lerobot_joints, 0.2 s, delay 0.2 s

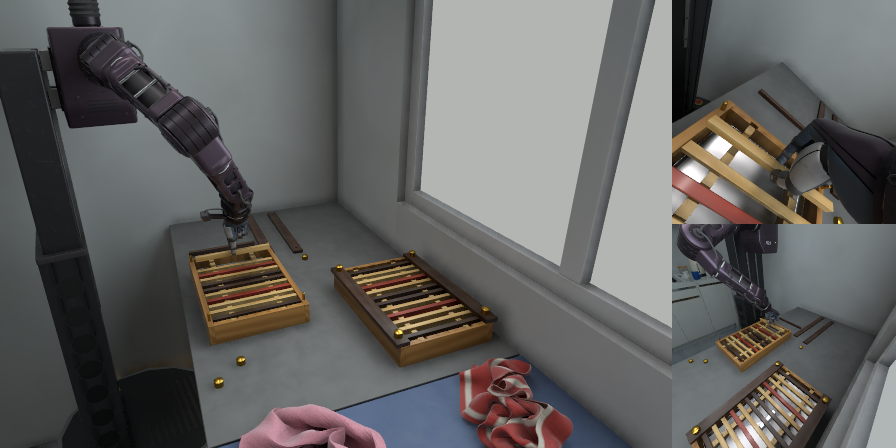R joints 39 69 -96 106 89 -21 -59, 279 -222 80, -1 -6 -100, 19 98 -6, 1, tips 12 29 104, 14 48 105, 6 37 55, -8 34 50, -17 32 45. Torso joints 850. Base. Camera -52 -1330 614, 47 80 -38, 86 -51 -1
{"j1.pos": 39.3, "j2.pos": 69.4, "j3.pos": -95.8, "j4.pos": 106.5, "j5.pos": 88.6, "j6.pos": -21.0, "j7.pos": -58.8, "grip.pos": 1, "thumb_x.pos": 12.3, "thumb_y.pos": 29.0, "thumb_z.pos": 103.9, "index_x.pos": 13.7, "index_y.pos": 47.7, "index_z.pos": 105.0, "middle_x.pos": 5.7, "middle_y.pos": 36.7, "middle_z.pos": 54.8, "ring_x.pos": -8.2, "ring_y.pos": 33.7, "ring_z.pos": 49.5, "little_x.pos": -17.1, "little_y.pos": 32.1, "little_z.pos": 45.4, "t1.pos": 850.1, "forward.pos": 0.0, "left.pos": 0.0, "turn_left.pos": 0.0}

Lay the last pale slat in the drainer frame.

{"j1.pos": 39.0, "j2.pos": 69.3, "j3.pos": -95.7, "j4.pos": 106.1, "j5.pos": 89.1, "j6.pos": -21.0, "j7.pos": -59.5, "grip.pos": 0, "thumb_x.pos": 13.6, "thumb_y.pos": 39.8, "thumb_z.pos": 100.3, "index_x.pos": 15.5, "index_y.pos": 36.7, "index_z.pos": 100.9, "middle_x.pos": 5.7, "middle_y.pos": 36.7, "middle_z.pos": 55.1, "ring_x.pos": -8.4, "ring_y.pos": 33.9, "ring_z.pos": 49.6, "little_x.pos": -16.6, "little_y.pos": 32.1, "little_z.pos": 45.5, "t1.pos": 850.0, "forward.pos": 0.0, "left.pos": 0.0, "turn_left.pos": 0.0}
